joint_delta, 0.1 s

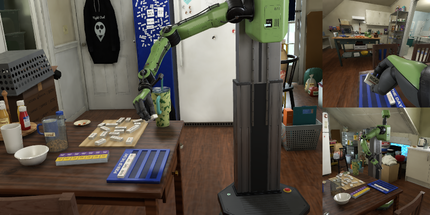R joints -32 72 67 15 117, 402 -612 199, 45 33 -83, 76 -63 16, 21, tips 15 29 124, 24 65 125, 6 65 126, -10 43 56. Torso joints 818. Base. Camera 1827 -553 653, -96 -1 -28, 1 100 -7

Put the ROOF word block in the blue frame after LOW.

R498501499503502485t501513497i499494498m500493498r500500500 B553498466
